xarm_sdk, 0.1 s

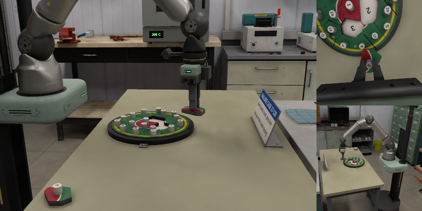R 569 -124 80, 1 0 -100, 27 96 0, 16. Base. Camera 599 -1070 354, -14 95 -28, 99 14 -2
arm.set_servo_cartesian([568.9, -124.0, 80.4, 180.0, 0.6, 164.3])
arm.set_gripper_position(125)
base.move(0.0, 0.0, 0.0)

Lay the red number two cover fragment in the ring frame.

arm.set_servo_cartesian([523.4, -108.1, 81.4, 180.2, 0.1, 168.8])
arm.set_gripper_position(1)
base.move(0.0, -0.1, 0.0)
